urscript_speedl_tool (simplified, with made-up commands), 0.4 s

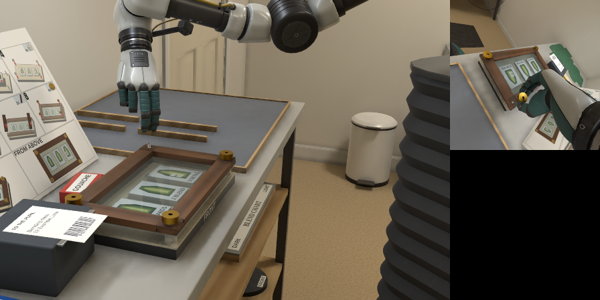R -139 327 1008, 0 100 0, 22 0 -97, 18, tips 15 29 124, 24 62 125, 6 62 126, -11 43 56, -22 42 51. Base. Camera 434, 1 35 94, 100 -3 0

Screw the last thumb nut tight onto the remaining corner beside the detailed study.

speedl(in_tool([-0.005, -0.010, 0.006, -0.01, 0.00, 0.00]), a=5)
rq_move(246)
set_thumb([0.000, 0.000, 0.000])
set_index([0.000, 0.000, 0.000])
set_middle([0.000, 0.000, 0.000])
set_ring([0.000, 0.000, 0.000])
set_little([0.000, 0.000, 0.000])
set_base([0.001, -0.004, 0.000])
